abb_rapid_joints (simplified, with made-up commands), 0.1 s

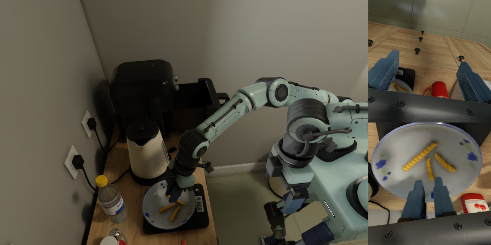R joints -22 55 4 54 -33 51 13, 574 39 89, 37 12 -92, -36 93 -3, 18. L joints -30 0 -8 104 -22 76 26, 294 153 244, 0 0 -100, 0 100 0, 94. Torso joints 287. Camera 529 445 739, -3 -76 -64, -99 9 -6
T_ROB_R: MoveAbsJ [-21.9,55.3,3.9,53.6,-32.6,51.2,12.5], v10, fine, tool0;
T_ROB_R: g_MoveTo 18.0;
T_ROB_L: MoveAbsJ [-29.9,0.3,-8.0,104.0,-22.2,76.5,25.9], v10, fine, tool0;
T_ROB_L: g_MoveTo 94.0;
Set_torso [287.0];

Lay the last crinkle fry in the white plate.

T_ROB_R: MoveAbsJ [-23.9,43.8,3.3,67.4,-33.2,50.1,16.0], v600, fine, tool0;
T_ROB_R: g_MoveTo 58.0;
